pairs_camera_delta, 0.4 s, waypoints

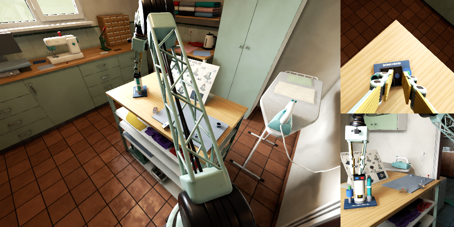R -263 -352 1119, -24 73 64, 9 -64 76, 28. Camera 642, 0 -77 -64

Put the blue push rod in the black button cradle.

position x=+1 y=-6 z=-6 rotation rx=+0.0 ry=-0.4 rz=-0.3 grip=+1
